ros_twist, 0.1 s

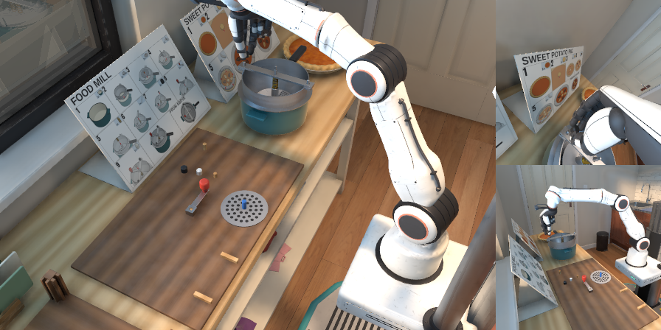R 683 -267 216, -1 1 -100, 17 -98 -1, 9, tips 21 51 176, 34 80 178, 9 82 178, -14 61 80, -31 59 72. Camera 67 851 999, 34 -63 -70, -88 -47 -1

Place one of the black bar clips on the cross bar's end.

twist: {linear: {x: 0.001, y: -0.004, z: -0.007}, angular: {x: 0.00, y: 0.00, z: 0.00}}
gripper: {position: 0.000}
thumb: {thumb_x: 0.000, thumb_y: 0.000, thumb_z: 0.000}
index: {index_x: 0.000, index_y: 0.000, index_z: 0.000}
middle: {middle_x: 0.000, middle_y: 0.000, middle_z: 0.000}
ring: {ring_x: 0.000, ring_y: 0.000, ring_z: 0.000}
little: {little_x: 0.000, little_y: 0.000, little_z: 0.000}
